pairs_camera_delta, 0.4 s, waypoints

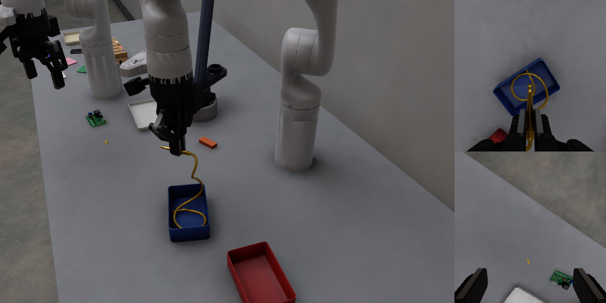R -392 -159 897, 1 81 58, -84 -32 45, 85. L -94 -18 783, 1 81 59, 44 -53 73, 7. Camera 1430, -1 -81 -59

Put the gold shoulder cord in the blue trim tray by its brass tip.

R: position x=+0 y=+0 z=+0 | L: position x=+9 y=+84 z=+51 rotation rx=+0.3 ry=+21.3 rz=+15.6 grip=-7
